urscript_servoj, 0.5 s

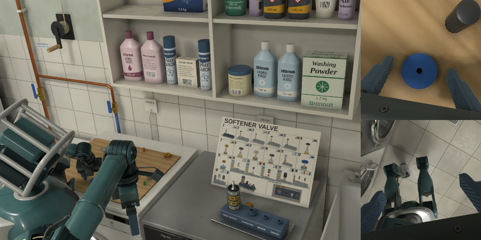R joints 152 43 -110 111 -41 98 -116, 311 -165 345, 0 0 -100, 0 -100 0, 110. L joints 89 132 -104 137 -126 78 91, 166 549 38, 7 41 -91, 98 -18 0, 80. Torso joints 363. Base. Camera 322 -1096 1092, 14 88 -45, 98 -20 -9
servoj([2.6483, 0.7425, -1.9179, 1.9399, -0.7128, 1.7076, -2.0249]) # right
rq_move(0) # right
servoj([1.5448, 2.3061, -1.8152, 2.3876, -2.1965, 1.3621, 1.5799]) # left
rq_move(70) # left
set_torso([0.363])
set_base([0.000, 0.000, 0.0000])

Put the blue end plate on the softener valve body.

servoj([2.6480, 0.7426, -1.9182, 1.9408, -0.7133, 1.7067, -2.0249]) # right
servoj([1.5518, 2.2935, -1.8833, 2.3766, -2.2548, 1.3282, 1.6107]) # left
set_base([0.000, 0.000, 0.0002])
